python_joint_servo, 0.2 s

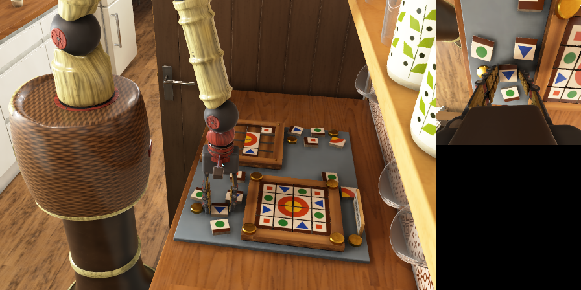R joints 32 19 47 98 -1 16 -118, 414 -242 39, -1 0 -100, 100 -6 -1, 52. Torso joints 417. Base. Camera 385 -1160 843, 2 83 -55, 100 -2 0
arm.servo_j([0.562, 0.335, 0.812, 1.711, -0.016, 0.284, -2.055])
arm.gripper.move(0.052)
torso.move(0.417)
base.move(0.000, 0.000, 0.000)

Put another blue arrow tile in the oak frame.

arm.gripper.move(0.037)
